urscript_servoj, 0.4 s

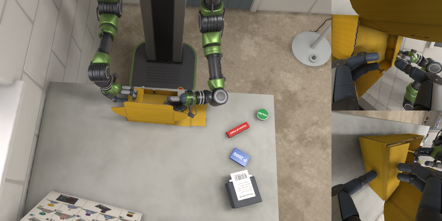R joints 0 -2 102 8 -89 -89, 487 -100 61, 13 75 -65, -13 67 73, 40, tips 0 -28 129, 12 29 130, -12 28 130. L joints 10 6 72 101 -93 78, 514 64 94, 14 -87 -47, 7 -47 88, 30, tips 0 24 130, 12 -23 131, -12 -23 131. Torso joints 750. Base. Camera 969 108 1435, -30 -3 -95, -8 100 -1
servoj([-0.0070, -0.0320, 1.7781, 0.1405, -1.5594, -1.5503]) # right
rq_move(175) # right
set_thumb([0.000, -0.028, 0.129]) # right
set_index([0.012, 0.029, 0.130]) # right
set_middle([-0.012, 0.028, 0.130]) # right
servoj([0.1767, 0.1032, 1.2634, 1.7714, -1.6272, 1.3699]) # left
rq_move(195) # left
set_thumb([0.000, 0.024, 0.130]) # left
set_index([0.012, -0.023, 0.131]) # left
set_middle([-0.012, -0.023, 0.131]) # left
set_torso([0.750])
set_base([0.000, 0.000, 0.0000])

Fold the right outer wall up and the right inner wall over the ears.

servoj([-0.2523, -0.0743, 1.8129, -0.3038, -1.5490, -1.2941]) # right
rq_move(186) # right
set_thumb([0.000, -0.026, 0.128]) # right
set_index([0.012, 0.024, 0.130]) # right
set_middle([-0.012, 0.026, 0.130]) # right
servoj([0.1745, 0.1182, 1.1962, 1.8043, -1.6474, 1.3299]) # left
rq_move(181) # left
set_index([0.012, -0.030, 0.134]) # left
set_middle([-0.012, -0.030, 0.132]) # left
set_torso([0.749])
set_base([0.000, 0.000, -0.0002])
